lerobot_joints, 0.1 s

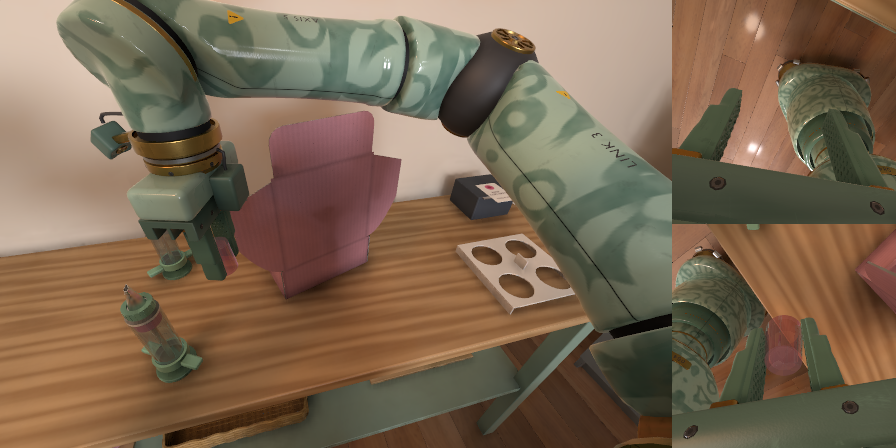R joints 123 18 -88 97 -109 119 -18, 460 -37 232, -1 -1 -100, 84 -54 0, 28. L joints 128 63 -95 136 149 -116 -73, 362 244 181, 0 1 -100, -8 -100 -1, 66. Torso joints 233. Base. Head -29 37. Camera 189 -41 461, 70 -38 -61, -48 -88 0
{"right_j1.pos": 123.5, "right_j2.pos": 18.2, "right_j3.pos": -88.1, "right_j4.pos": 96.6, "right_j5.pos": -109.2, "right_j6.pos": 118.8, "right_j7.pos": -17.6, "right_grip.pos": 26, "left_j1.pos": 128.2, "left_j2.pos": 63.4, "left_j3.pos": -95.4, "left_j4.pos": 136.0, "left_j5.pos": 148.7, "left_j6.pos": -115.9, "left_j7.pos": -73.2, "left_grip.pos": 60, "t1.pos": 233.3, "forward.pos": 0.0, "left.pos": 0.0, "turn_left.pos": 0.0, "pan.pos": -28.5, "tilt.pos": 37.2}

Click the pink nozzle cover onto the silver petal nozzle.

{"right_j1.pos": 123.8, "right_j2.pos": 7.1, "right_j3.pos": -89.8, "right_j4.pos": 82.3, "right_j5.pos": -109.5, "right_j6.pos": 117.8, "right_j7.pos": -21.1, "right_grip.pos": 0, "left_j1.pos": 128.1, "left_j2.pos": 63.5, "left_j3.pos": -95.3, "left_j4.pos": 136.0, "left_j5.pos": 148.6, "left_j6.pos": -115.8, "left_j7.pos": -73.3, "left_grip.pos": 60, "t1.pos": 233.3, "forward.pos": 0.0, "left.pos": -0.1, "turn_left.pos": 0.0, "pan.pos": -28.4, "tilt.pos": 37.2}
